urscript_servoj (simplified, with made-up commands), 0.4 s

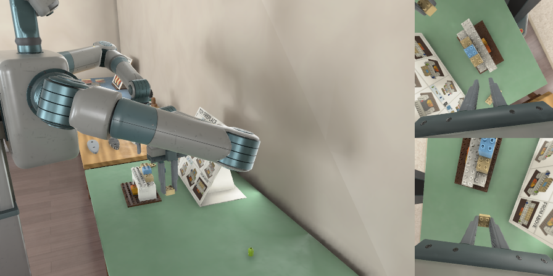R joints 70 34 -90 133 -110 93 16, 404 -115 95, 0 0 -100, 99 -13 0, 30. L joints 96 39 -112 131 81 -73 -34, 444 160 139, 0 0 -100, -80 60 0, 29. Torso joints 722. Base. Camera -115 -1091 675, 54 77 -34, 82 -58 0
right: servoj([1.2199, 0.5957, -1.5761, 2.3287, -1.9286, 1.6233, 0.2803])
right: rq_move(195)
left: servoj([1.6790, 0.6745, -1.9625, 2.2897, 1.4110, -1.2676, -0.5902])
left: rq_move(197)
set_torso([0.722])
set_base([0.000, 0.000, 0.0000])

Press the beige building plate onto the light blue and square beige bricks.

right: servoj([1.3109, 0.3454, -1.5044, 2.2603, -1.7836, 1.7090, 0.5193])
right: rq_move(214)
left: servoj([1.6992, 0.7968, -2.0064, 2.2311, 1.4277, -1.2390, -1.1170])
set_torso([0.723])
set_base([0.000, 0.000, 0.0004])
